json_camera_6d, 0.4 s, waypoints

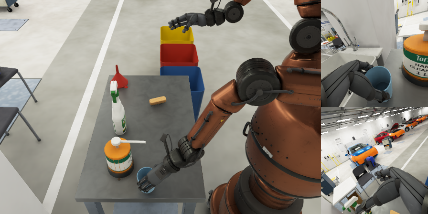R 66 -314 913, -81 57 -14, -49 -52 70, 81, tips 13 -10 103, 18 89 104, 3 90 105, -11 90 102. L -50 258 852, -39 40 83, 63 -53 56, 62, tips 13 -2 105, 18 -76 105, 3 -77 105, -10 -72 102. Camera 854, 0 -73 -68
{"right": {"position": [0.066, -0.314, 0.913], "rotation": [-0.328, -0.632, -0.702, -0.490, -0.522, 0.698], "gripper": 0.081, "thumb": [0.013, -0.010, 0.103], "index": [0.018, 0.089, 0.104], "middle": [0.003, 0.090, 0.105], "ring": [-0.011, 0.090, 0.102]}, "left": {"position": [-0.050, 0.258, 0.852], "rotation": [-0.668, -0.743, 0.048, 0.635, -0.535, 0.558], "gripper": 0.062, "thumb": [0.013, -0.002, 0.105], "index": [0.018, -0.076, 0.105], "middle": [0.003, -0.077, 0.105], "ring": [-0.010, -0.072, 0.102]}}

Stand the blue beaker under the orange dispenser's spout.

{"right": {"position": [0.067, -0.313, 0.913], "rotation": [-0.328, -0.632, -0.702, -0.490, -0.522, 0.698], "gripper": 0.081, "thumb": [0.013, -0.010, 0.103], "index": [0.018, 0.089, 0.104], "middle": [0.003, 0.090, 0.105], "ring": [-0.011, 0.090, 0.102]}, "left": {"position": [-0.032, 0.213, 0.889], "rotation": [-0.660, -0.749, 0.060, 0.646, -0.526, 0.553], "gripper": 0.047, "thumb": [0.013, -0.014, 0.105], "index": [0.018, -0.069, 0.105], "middle": [0.003, -0.073, 0.105], "ring": [-0.010, -0.072, 0.102]}}
